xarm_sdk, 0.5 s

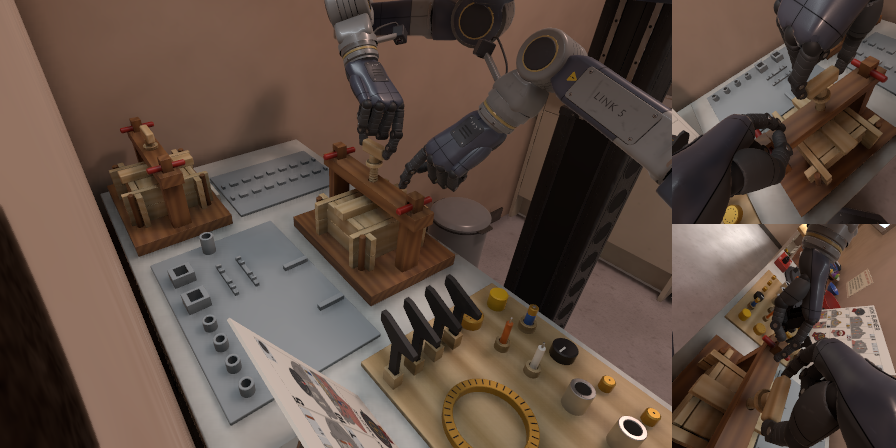R 393 -129 225, 15 2 -99, -1 100 2, 34, tips 16 13 124, 16 78 125, 7 45 63, -10 43 56, -22 41 51. L 333 -23 191, -24 -29 -93, -96 24 17, 0, tips 32 -78 95, 29 -110 121, 5 -40 64, -10 -37 59, -22 -38 55. Base. Camera 808 403 549, -43 -68 -59, -85 53 0
right.set_servo_cartesian([392.9, -129.0, 225.3, 178.6, 8.8, -179.8])
right.set_gripper_position(300)
right.move_thumb(15.6, 12.6, 124.3)
right.move_index(15.6, 77.7, 125.3)
right.move_middle(6.6, 45.2, 62.7)
right.move_ring(-10.0, 43.0, 55.9)
right.move_little(-21.6, 41.3, 50.9)
left.set_servo_cartesian([333.1, -23.1, 191.0, 169.5, -19.4, -100.4])
left.set_gripper_position(0)
left.move_thumb(32.4, -78.3, 94.7)
left.move_index(28.9, -109.8, 121.0)
left.move_middle(5.2, -40.2, 63.7)
left.move_ring(-9.5, -37.4, 58.6)
left.move_little(-21.8, -37.8, 54.7)
base.move(0.0, 0.0, 0.0)

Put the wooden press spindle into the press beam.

right.set_servo_cartesian([393.8, -128.6, 213.7, 178.6, 8.9, -179.9])
right.set_gripper_position(168)
right.move_thumb(17.1, 34.4, 120.5)
right.move_index(17.5, 56.7, 121.3)
right.move_middle(6.6, 45.2, 62.6)
right.move_ring(-10.2, 43.2, 55.7)
right.move_little(-21.3, 41.3, 50.9)
left.set_servo_cartesian([332.9, -23.2, 191.0, 169.5, -19.5, -100.4])
left.move_thumb(33.1, -77.9, 94.5)
left.move_index(28.6, -109.8, 120.8)
left.move_middle(5.2, -40.2, 63.4)
left.move_ring(-9.5, -37.5, 58.4)
left.move_little(-21.6, -37.8, 54.7)
base.move(0.1, 0.1, 0.0)
